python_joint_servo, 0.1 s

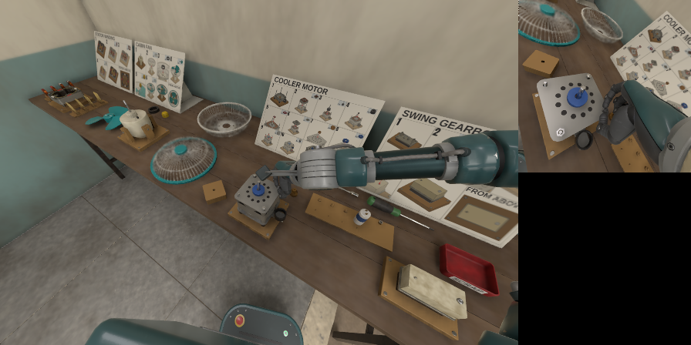R joints 108 35 -117 127 54 -54 89, 450 19 112, -8 12 -99, 94 34 -3, 5, tips 17 33 106, 21 60 108, 6 45 63, -10 43 56, -22 42 51. Torso joints 645. Base. Camera 129 12 563, 63 13 -76, 20 -98 0
arm.servo_j([1.878, 0.616, -2.036, 2.214, 0.948, -0.942, 1.559])
arm.gripper.move(0.005)
arm.move_thumb(0.017, 0.033, 0.106)
arm.move_index(0.021, 0.060, 0.108)
arm.move_middle(0.006, 0.045, 0.063)
arm.move_ring(-0.010, 0.043, 0.056)
arm.move_little(-0.022, 0.042, 0.051)
torso.move(0.645)
base.move(0.000, 0.000, 0.000)

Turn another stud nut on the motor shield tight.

arm.servo_j([1.936, 0.675, -2.141, 2.154, 1.088, -0.576, 1.044])
arm.gripper.move(0.006)
arm.move_thumb(0.017, 0.032, 0.106)
arm.move_index(0.020, 0.062, 0.107)
arm.move_ring(-0.010, 0.043, 0.055)
arm.move_little(-0.021, 0.041, 0.051)
